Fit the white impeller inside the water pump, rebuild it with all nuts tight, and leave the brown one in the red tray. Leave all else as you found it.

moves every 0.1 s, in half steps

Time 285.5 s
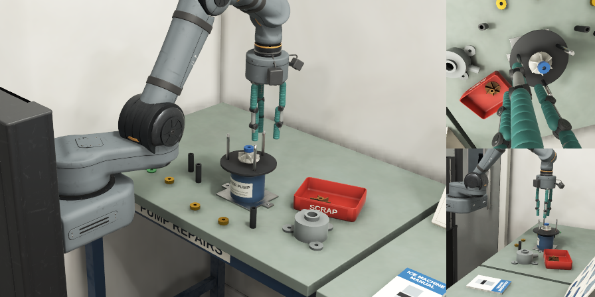C524 R532676662501600500403500524050e496582621

R578540400500474500540e553514445
R574554405500472500537
R573564406500472500500
R566576414500472500500
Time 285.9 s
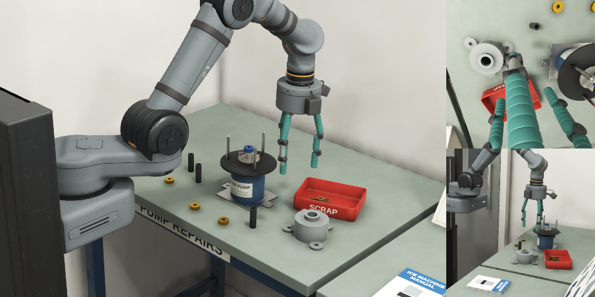C524 R549687641500600500400500503086e508586611

R556584427501472499500
R540582447500472497500
R521568471500476497500
R508540491500484497500
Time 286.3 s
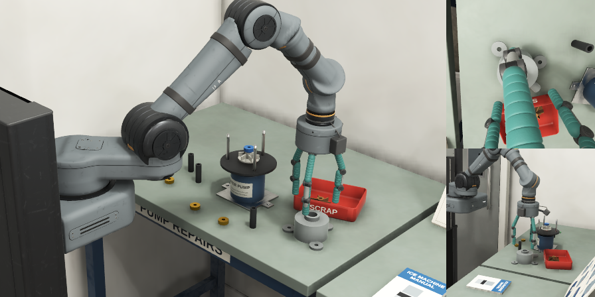C524 R558704629500600500401500483096e519594606

R501512501
R499500501500500500500
hold
hold
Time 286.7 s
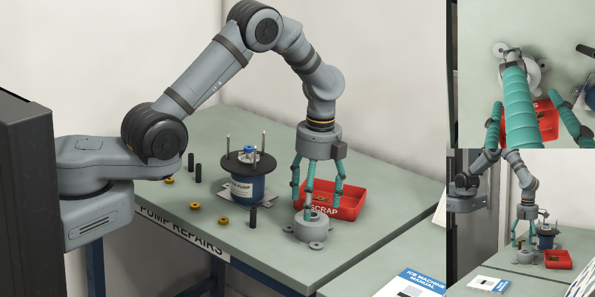C524 R558706629500600500402500481096e519595607

R501524501
R500548500500502500500
R501552499
R501540499
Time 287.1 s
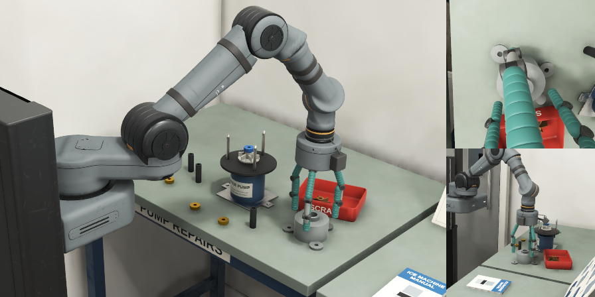C524 R558714629499600500402499482096e522599608

R500524500
hold
hold
hold
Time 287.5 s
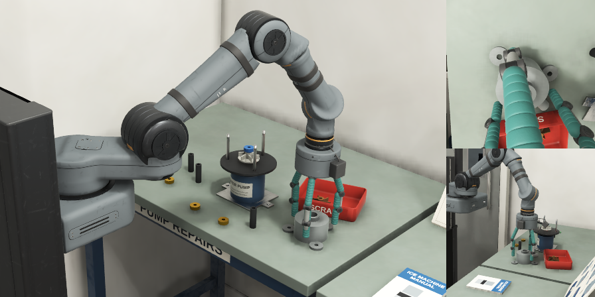C524 R558717629500600500402500482096e523601609

R500500500500500500474
hold
hold
hold
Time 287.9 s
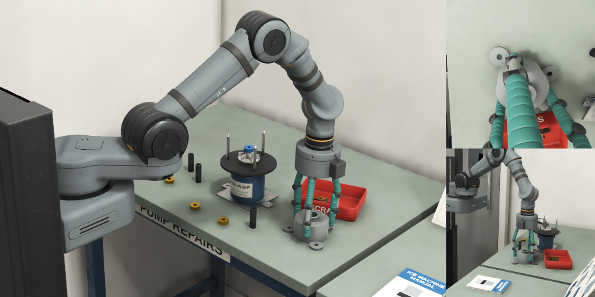C524 R558717629500600500402500482079e523601609

hold
hold
hold
hold
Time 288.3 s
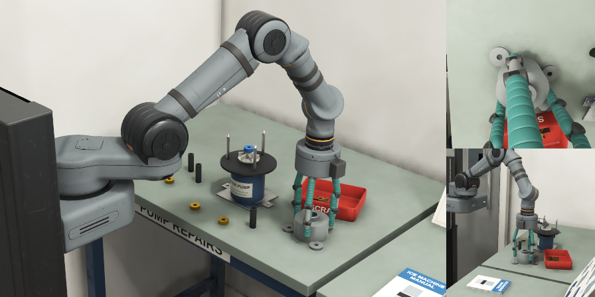C524 R558717629500600500402500482078e523601609

R500496500
R500476500
R500454500
R500444500
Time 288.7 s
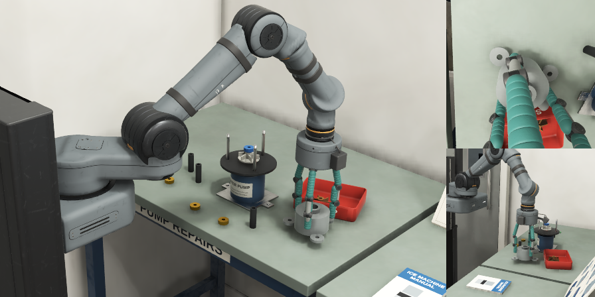C524 R558710629500600500402500481078e521598608

R500444500500500500490
R500464500
hold
hold
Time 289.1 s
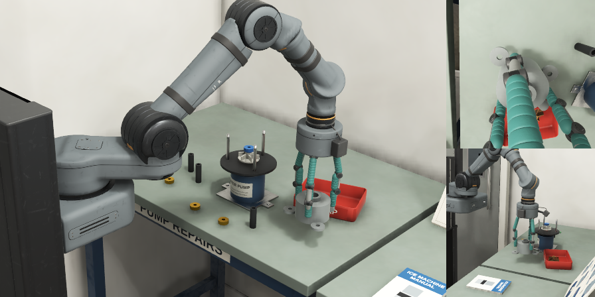C524 R558704629500600500402500481078e518594606

hold
hold
hold
R492468512500460500500
R483434525500418500500
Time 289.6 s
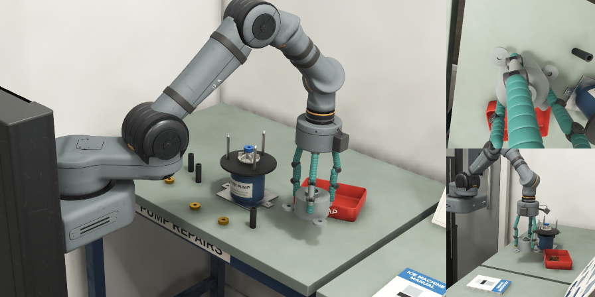C524 R558700630500600500408500462078e517593606

R462412547500402500500
R446406567500402500500
R437410583500402500500e444472522
R430420591499402501500
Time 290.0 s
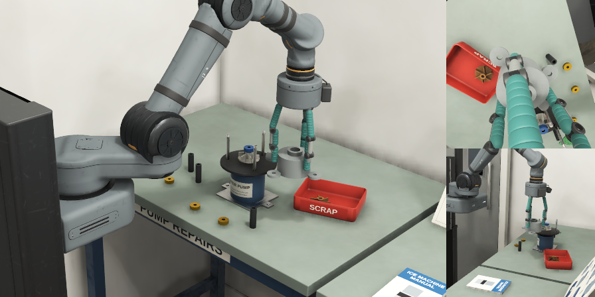C524 R546680645501600500458500409078e505585609

R426428592500402503500
R423436598501402501500
R425448599500402500500
R425462597500402500500
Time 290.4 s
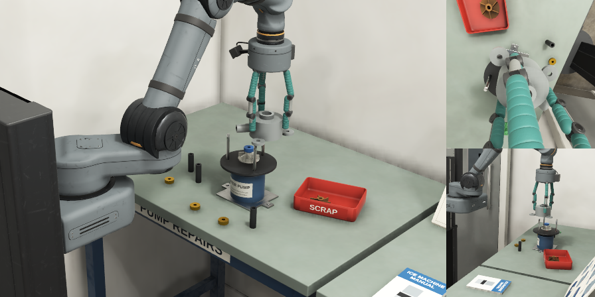C524 R529667666501600500531500405078e496582619

R441494576500402503500
R462520550501408501500
R484530523501442501500
R496524504
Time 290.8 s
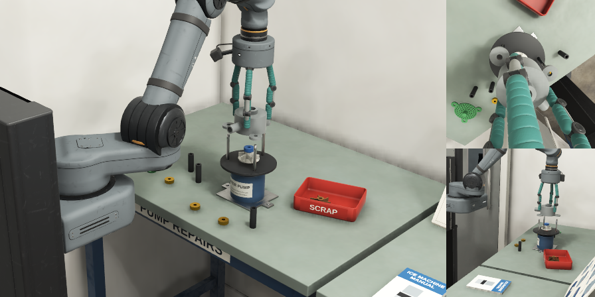C524 R522671676500600500575500434078e492584627

R499514499
R500508500
hold
hold
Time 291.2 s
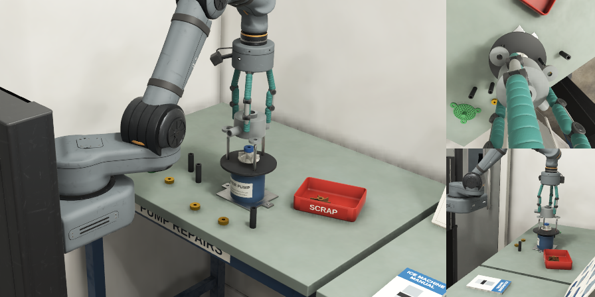C524 R522672676500600500575500434078e493585627

hold
R501504499
R501512499
R501516499
R500516500
